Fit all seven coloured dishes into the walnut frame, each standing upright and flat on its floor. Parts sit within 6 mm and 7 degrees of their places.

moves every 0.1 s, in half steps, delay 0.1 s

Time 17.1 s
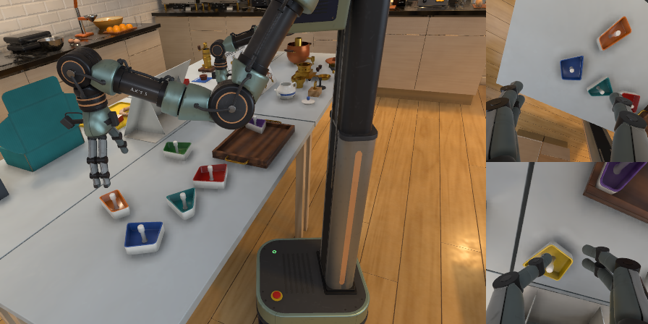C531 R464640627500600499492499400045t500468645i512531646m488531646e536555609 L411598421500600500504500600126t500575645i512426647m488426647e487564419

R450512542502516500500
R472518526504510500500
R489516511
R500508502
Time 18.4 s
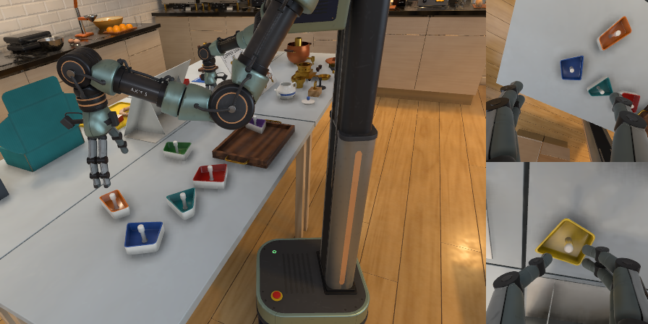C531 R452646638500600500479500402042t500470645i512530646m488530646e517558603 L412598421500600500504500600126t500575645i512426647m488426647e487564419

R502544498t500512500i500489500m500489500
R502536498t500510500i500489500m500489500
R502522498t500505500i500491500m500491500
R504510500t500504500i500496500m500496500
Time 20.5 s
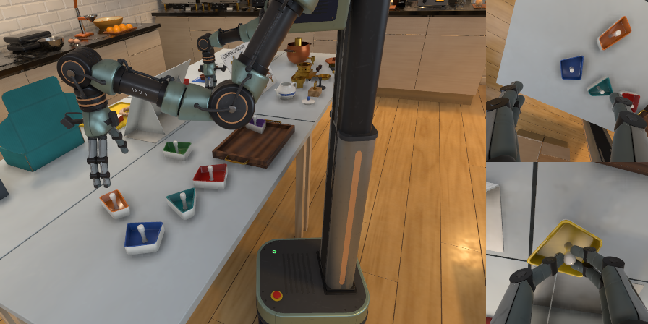C531 R452634638500600500479500402006t500489644i512513646m488512646e523555608 L412598421500600500504500600126t500575645i512426647m488426647e487564419

hold
R502496498
Rt500513494i500489496m500490496
hold
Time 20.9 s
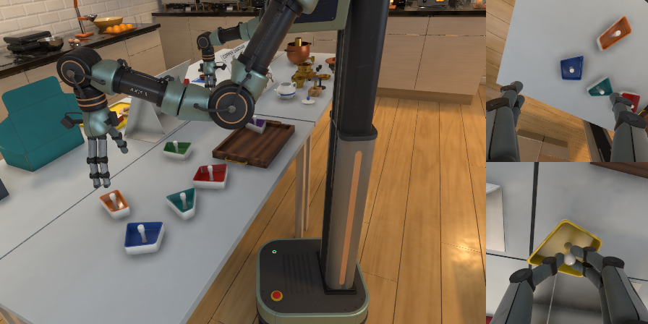C531 R452633637500600500479500402007t500489644i512513646m488512646e523554609 L411598421500600500504500600126t500575645i512426647m488426647e487564419

hold
R511496489t500512495
R522496474500498502500m500491497
R542496449500494502500
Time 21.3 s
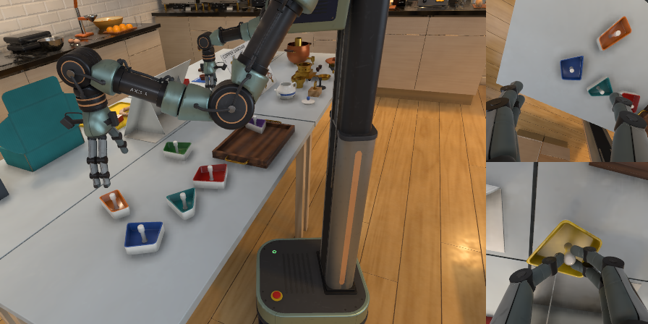C531 R453633636500600500479500402007t500489645i512513646m488512646e524554609 L411598421500600500504500600126t500575645i512426647m488426647e487564419

R558494429498490500500
R576496408498488500500t500511495i500490496m500492496
R583496396498488500500t500510496i500491497m500492497
R587498391498488500500m500493497
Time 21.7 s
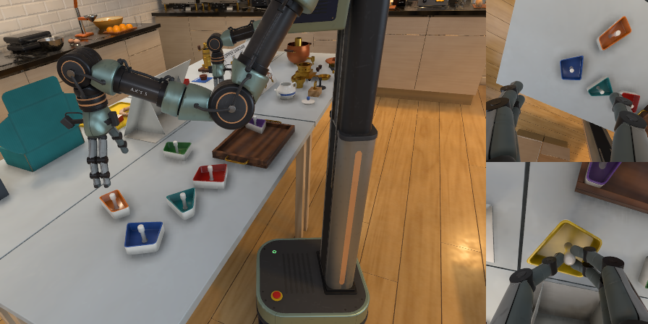C531 R465633621500600500486500401007t500488645i512513646m488512646e539552612 L412598421500600500504500600126t500575645i512426647m488426647e487565419

R585496391498488500500i500492497
R587498391498488500500t500510496
R587498391498488500500t500509496m500494498
R585498395496488500500
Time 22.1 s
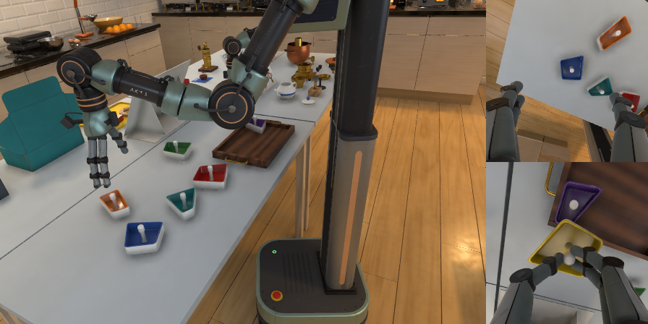C531 R483633598500600499494499400007t500488645i512513646m488512646e556548612 L412598421500600500504500600126t500575645i512426647m488426647e487564419

R587496393496488500500i500493497
R589496391498488500500t500508496
R585498395498488500500
R576504404498488500500t500508497m500494498
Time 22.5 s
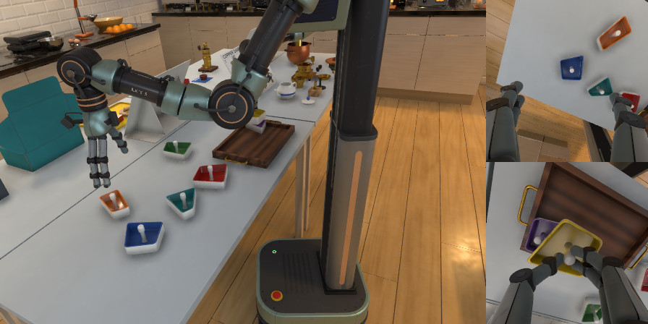C531 R501633576499600498503498400008t500488645i512513646m488512646e573550599 L412598421500600500504500600126t500575645i512426647m488426647e487564419

R565512417498490500500t500509496m500494497
R547524442t500510496i500492497m500493497
R529534464500496500500
R515530483
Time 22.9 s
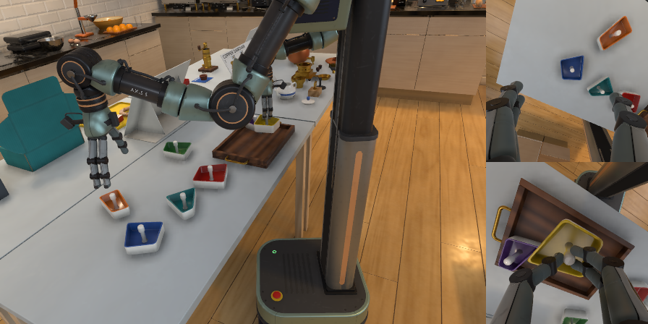C531 R513636561500600497509497400007t500488645i512513646m488512646e588554572 L412598420500600500504500600126t500575645i512426647m488426647e487564419

R506520495
R502508502
R502502500
hold
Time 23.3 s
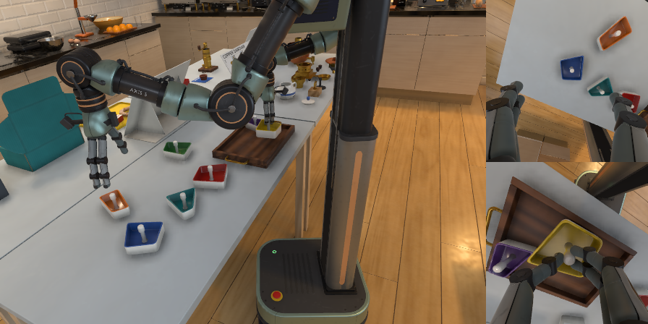C531 R514640560500600497510497401007t500488645i512513646m488512646e589555565 L411598420500600500504500600126t500575645i512426647m488426647e487564419

hold
hold
hold
R502500500502500498500
R502502498
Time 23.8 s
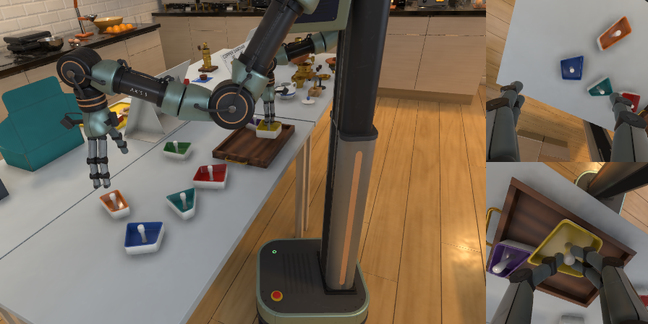C531 R514640559500600497510497401007t500488645i512513646m488512646e589555565 L412598420500600500504500600126t500575645i512426647m488426647e487564419

R500508498502500498500
R500514498502500498500
R502520500
R502524500
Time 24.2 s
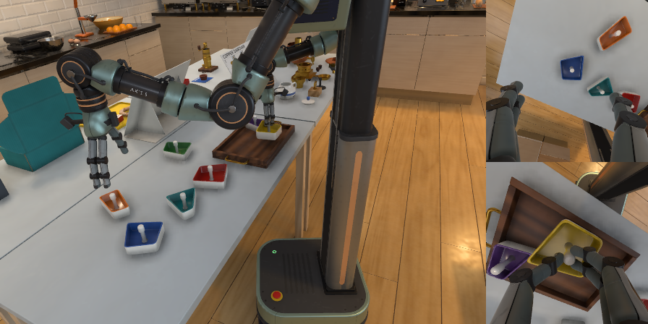C531 R514643559501600498510498400007t500488645i512513646m488512646e588557562 L412598420500600500504500600126t500575645i512426647m488426647e487564419

R502526500
R502526500
R502522500
R502518500
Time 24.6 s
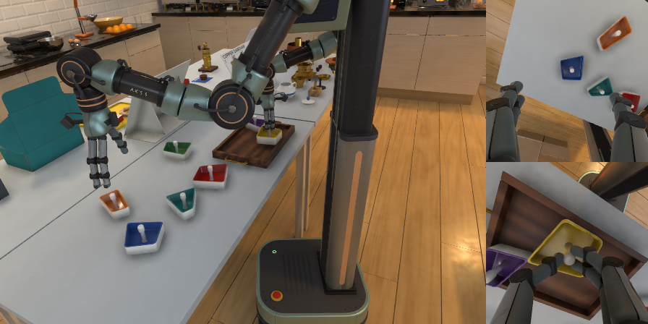C531 R514648559501600499510499400007t500488645i512513646m488512646e586558561 L412598420500600500504500600126t500575645i512426647m488426647e487564419

R502512500
R502506500
R502502498
hold
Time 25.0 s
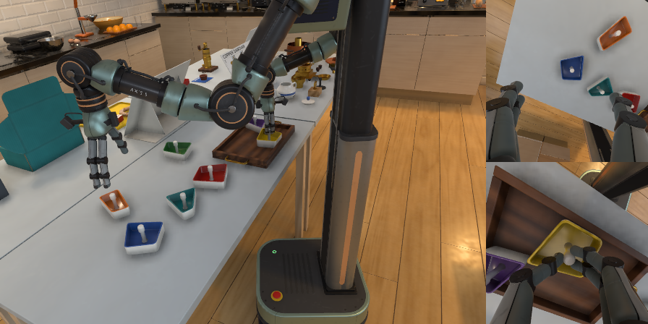C531 R514651559501600499510498400007t500488645i512513646m488512646e585559560 L412598420500600500504500600126t500575645i512426647m488426647e487564419

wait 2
R502500500t500505498i500496499m500497499
Rt500501500i500499500m500499500
Rt500498500i500502500m500502500
R502498500t500497500i500503500m500503500
R502490500t500496500i500504500m500504500
R502478500t500491500i500509500m500509500
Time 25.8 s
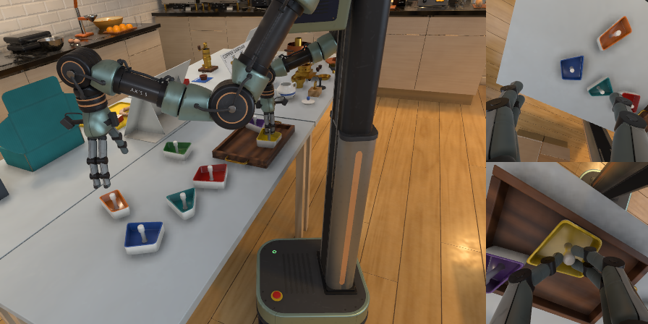C531 R514651559501600499510498400011t500486645i512514646m488514646e585559560 L412598420500600500504500600126t500575645i512426647m488426647e487564419

R502458500t500484500i500516500m500516500
R500444500i500513500m500514500
R488450499
R472466500
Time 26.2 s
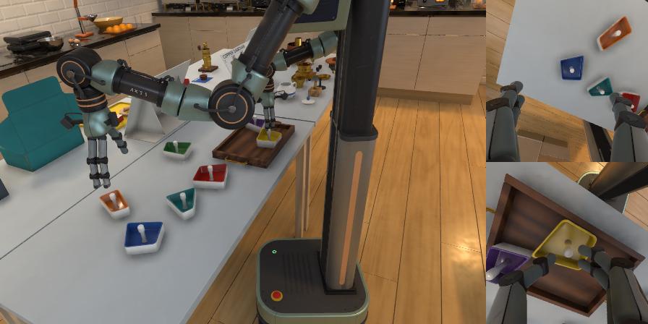C531 R514644559501600499510498400037t500472646i512527647m488527646e587557561 L412598420500600500504500600126t500575645i512426647m488426647e487564419

R440484497
R412494495502500500500
R386498493
R374498490
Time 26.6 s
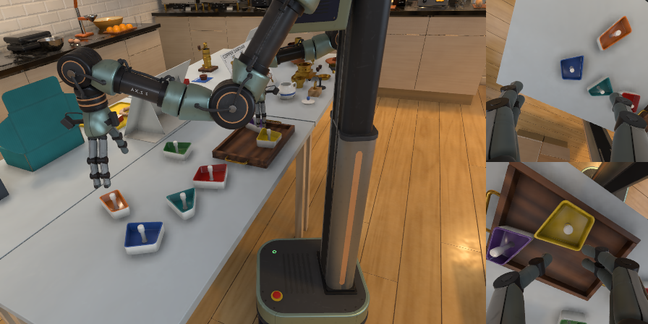C531 R502640558501600499510499400044t500469645i512530647m488530646e579564560 L412598420500600500504500600126t500575645i512426647m488426647e487564419

R368498489
R366498491500500502500
R370498493
R368498491500502502500
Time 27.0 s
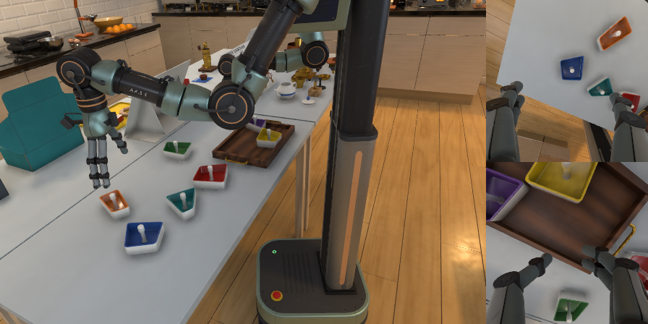C531 R475640556501600499510499400044t500469645i512530647m488530646e554575554 L411598420500600500504500600126t500575645i512426647m488426647e487564419

R368498491
R368498491
R368496491
R368496491502500502500
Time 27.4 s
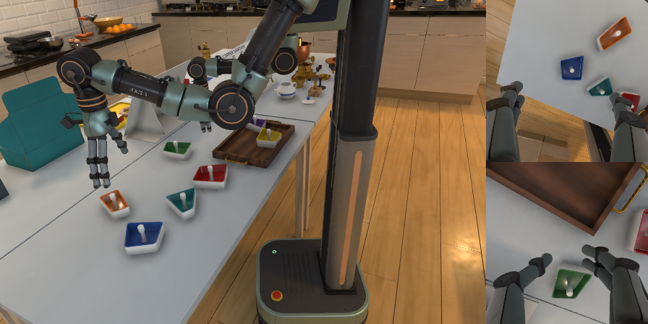C531 R447640555501600499509499400044t500469645i512530647m488530646e526577552 L411598420500600500504500600126t500575645i512426647m488426647e487564419

R382500492
R400504494
R430512496
R456518496
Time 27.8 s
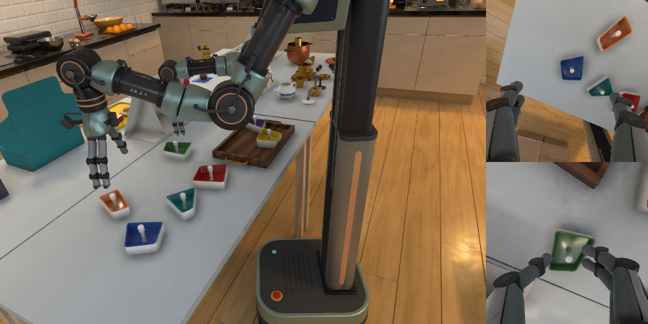C531 R422640553501600500509500400044t500469645i512530647m488530646e501571551 L411598420500600500504500600126t500575645i512426647m488426647e487565419

R484516499
R496508500
R502504502
hold
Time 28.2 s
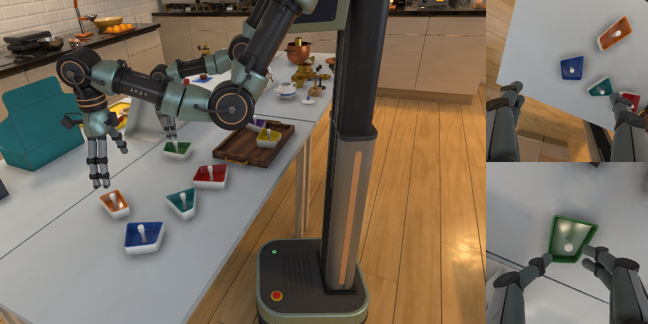C531 R416644553501600500509500400044t500469645i512530647m488530646e493567551 L411598420500600500504500600126t500575645i512426647m488426647e487565419

hold
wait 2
R504498500
R504500500t500504500i500496500m500497500
R504512500t500512500i500488500m500489500
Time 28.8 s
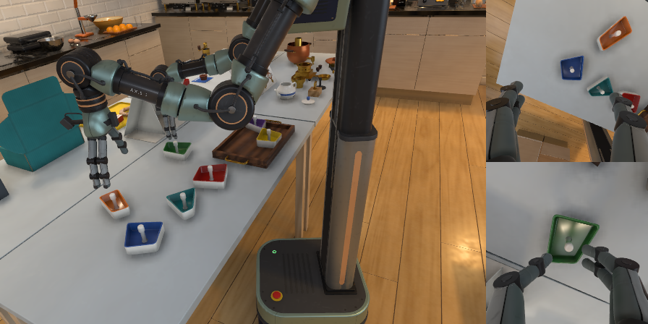C531 R416644553500600500509500400044t500469645i512530647m488530646e494567551 L412598420500600500504500600126t500575645i512426647m488426647e487565419

R504524500
R504538500t500512500i500488500m500489500
R504542500i500489500m500489500
R504536500t500505500i500495500m500494500
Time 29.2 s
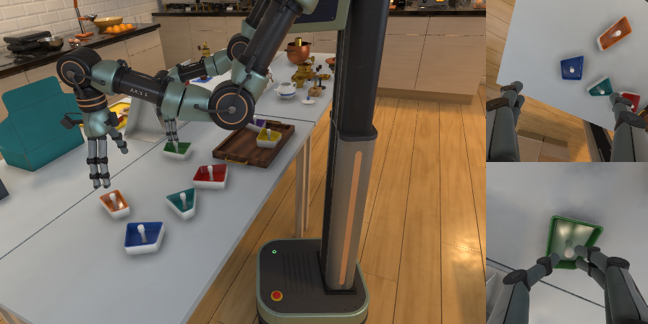C531 R416651553501600500509500400020t500482645i512518647m488519646e492566551 L412598420500600500504500600126t500575645i512426647m488426647e487565419

R502524500t500504500i500495500m500496500
R502512500t500502499i500498499
Rt500509496i500492497m500493498
Rt500513494i500489495m500490496
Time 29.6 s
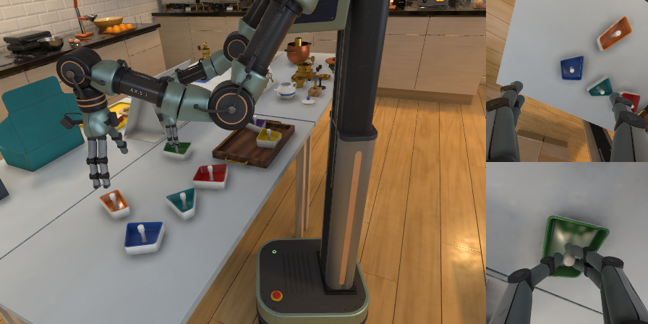C531 R416655552500600500509500400010t500486645i512513646m488514646e489564552 L412598420500600500504500600126t500575645i512426647m488426647e487565419

Rm500490496
Rt500513495i500489496m500490496
Rt500512495
Ri500490497
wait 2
Rt500510496i500492497m500491497
R502496502i500493497m500492497
R502490502t500509496
R502484500
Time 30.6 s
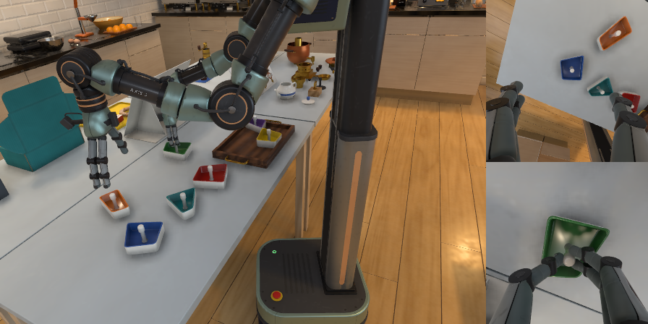C531 R416655553500600500509500400007t500488645i512511646m488513646e489564552 L412598420500600500504500600126t500575645i512426647m488426647e487565419

R502468500t500508496m500493497
R502452500i500494497
R504434500
R504426498t500510496i500492497m500491497
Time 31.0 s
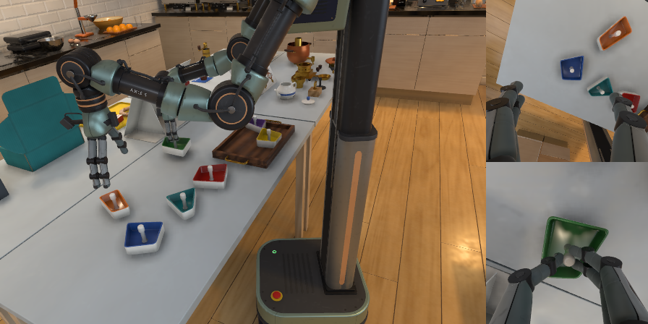C531 R416648553500600500509500400007t500487644i512511646m488513646e492566552 L411598420500600500504500600126t500575645i512426647m488426647e487565419

R502430498t500513494i500490496m500489496
R502436500t500516493i500488495m500487495
R502456502
R502474502
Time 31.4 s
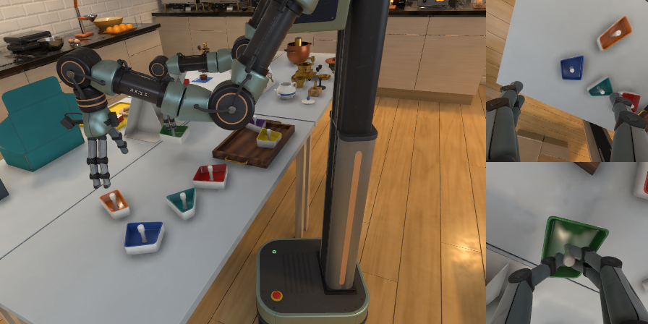C531 R416635553500600500509500400006t500488644i512510646m488513646e496568551 L412598420500600500504500600126t500575645i512426647m488426647e487565419

R500486500t500514493
R502492500t500513494m500488495
Ri500490496
hold
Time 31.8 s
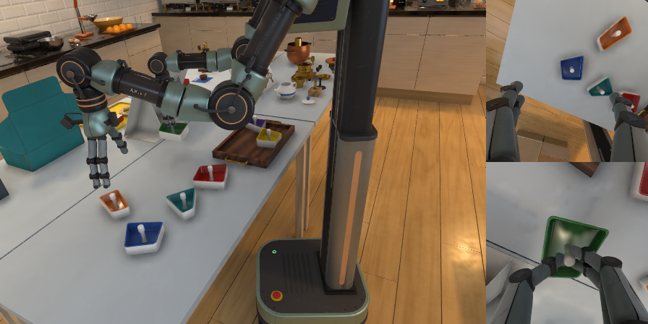C531 R416632553500600500509500400006t500488644i512510646m488513646e496568551 L411598420500600500504500600126t500575645i512426647m488426647e487565419

Rt500512495m500489495
hold
R502498500
Rt500512495m500489496
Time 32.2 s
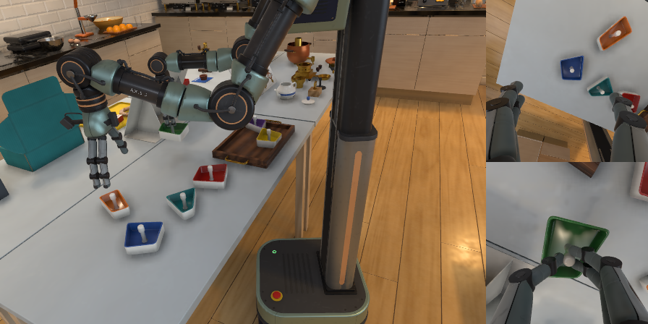C531 R416633553500600500509500400007t500488645i512510646m488513646e496568551 L411598420500600500504500600126t500575645i512426647m488426647e487565419

R502498500i500491497m500490496
Rt500511495
hold
Ri500492496
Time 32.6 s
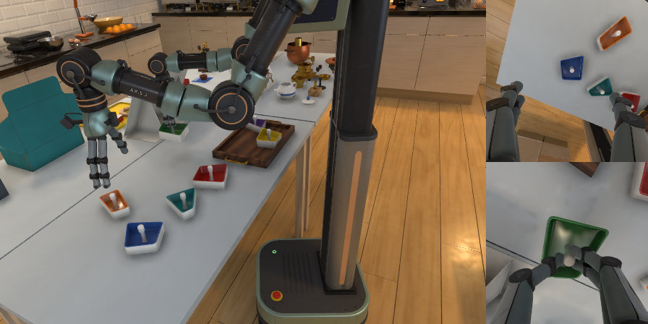C531 R416633553500600500509500400007t500488645i512510646m488513646e496568551 L411598420500600500504500600126t500575645i512426647m488426647e487565419

Rt500510496i500493497m500491497 B499502495
Rt500509496 B498507481
B497514462
B496520448
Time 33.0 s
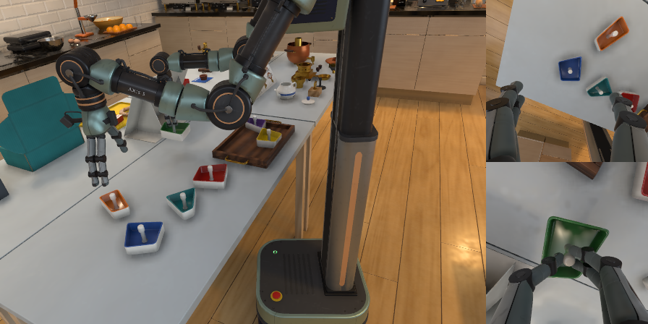C531 R419633556500600500505500400007t500488645i512511646m488513646e497568551 L409598424500600500508500600126t500575645i512426647m488426647e486565419

B495522443
B496521446
B497516459
B498508479
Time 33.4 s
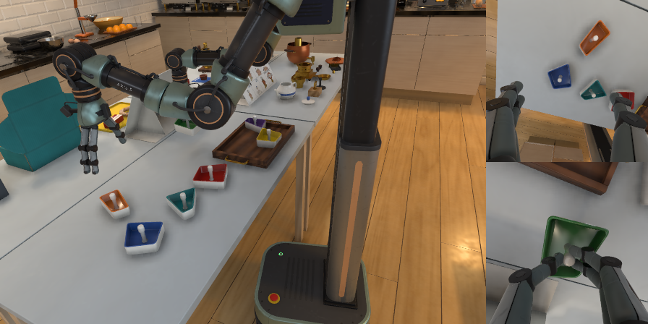C531 R431633566500600500490500400007t500488645i512511646m488513646e508568550 L402598437500600500523500597126t500575645i512426647m488426647e477565421

Rt500508497i500494498m500492497
hold
hold
R504496500
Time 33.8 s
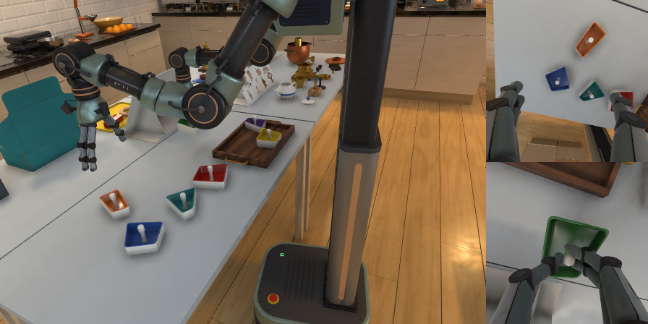C531 R433633568500600500488500401007t500487645i512511646m488513646e511568549 L401598439500600500525500597126t500575645i512426647m488426647e475564422

hold
Rt500507497i500495498m500493497
hold
hold
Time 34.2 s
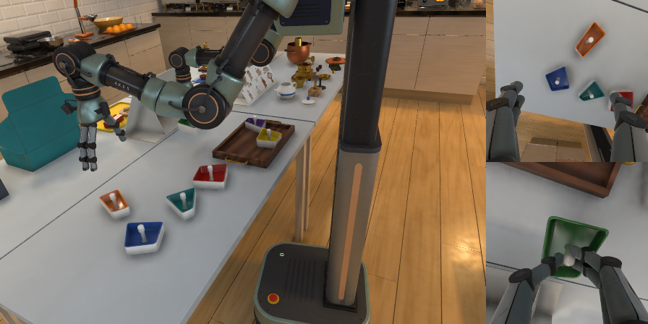C531 R433633567500600500488500401007t500487645i512511646m488513646e511568549 L401598439500600500525500597126t500575645i512426647m488426647e475565422

hold
R516496501
R532496505
R559498509
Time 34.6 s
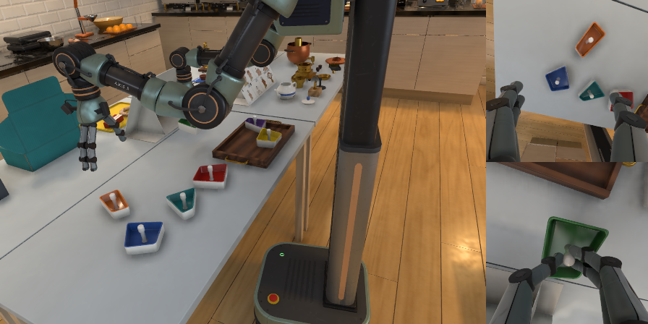C531 R435633568500600500488500401007t500487645i512511646m488513646e512569549 L401599439500600500525500597126t500575645i512426647m488426647e475565422

R583498511500502500500
R607498515
R619496518498502498500
R623498518498502498500
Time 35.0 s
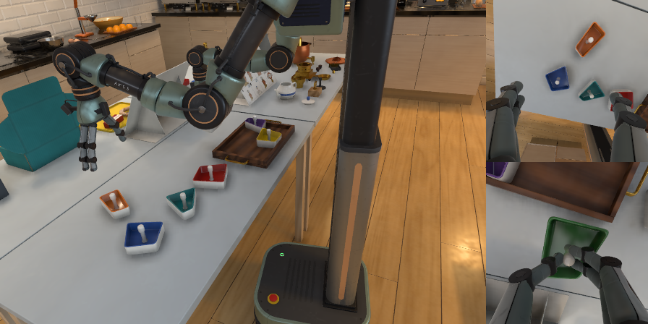C531 R453633570500600500487500401007t500487645i512511646m488513646e527575550 L401598439500600500525500597126t500575645i512426647m488426647e475565422

R625498518
R623498520500502498500
R625498520
R623498518498502498500
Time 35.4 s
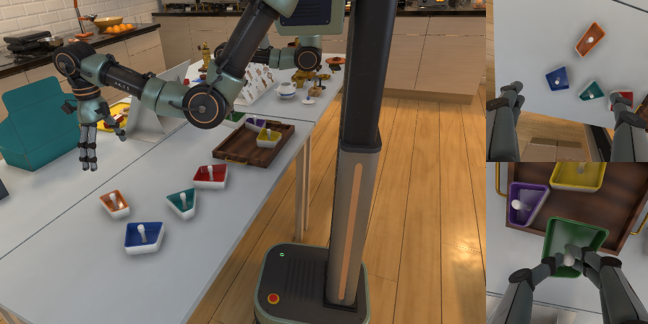C531 R479633574501600500486500401007t500487645i512511646m488513646e553577556 L401598439500600500525500597126t500575645i512426647m488426647e475564422

R621498518498504498500
R623500518
R623500518
R613504515
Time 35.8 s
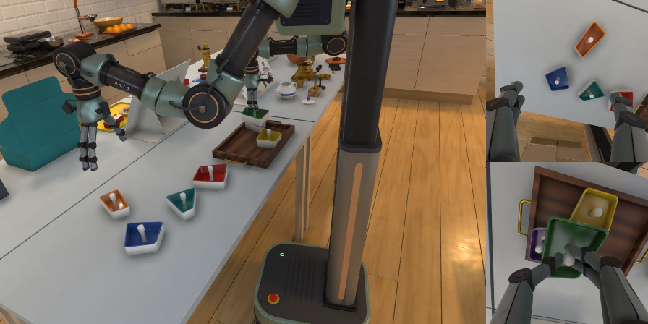C531 R504633578502600499484500401007t500487645i512511646m488513646e578567569 L401598439500600500525500597126t500575645i512426647m488426647e474564422

R597510512498502498500
R569524510
R542532505
R520528502
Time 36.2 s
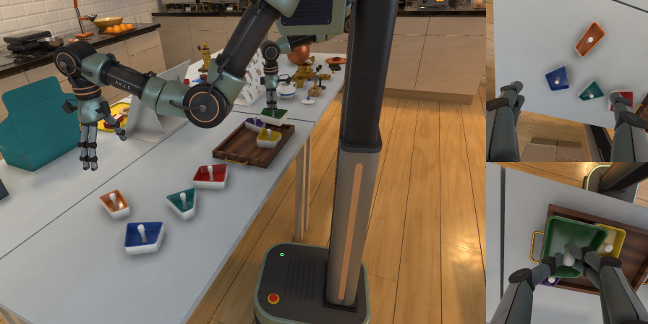C531 R522637581503600498483499402007t500487645i512511646m488513646e594551582 L401598439500600500525500597126t500575645i512426647m488426647e474564422

R506516498
R500506498
R502502500
hold
